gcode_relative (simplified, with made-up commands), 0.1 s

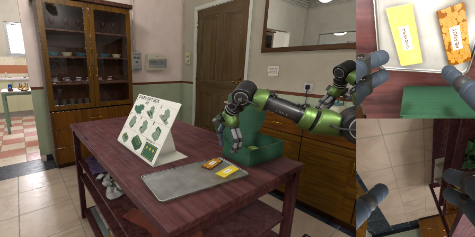R 436 -251 200, 35 17 -92, -6 98 16, 60, tips 0 -39 145, 12 38 147, -12 38 146. L 475 408 113, 0 -1 -100, 100 -8 0, 58, tips 0 38 145, 12 -37 147, -12 -37 147. Base. Camera -120 1032 431, 82 -53 -24, -54 -84 1

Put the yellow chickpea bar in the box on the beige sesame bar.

T1 G91 G1 X0.0 Y0.0 Z0.0 A0.0 B0.0 C0.0 S60.1
T2 G91 G1 X-4.8 Y8.9 Z-3.8 A0.0 B0.0 C3.4 S57.8
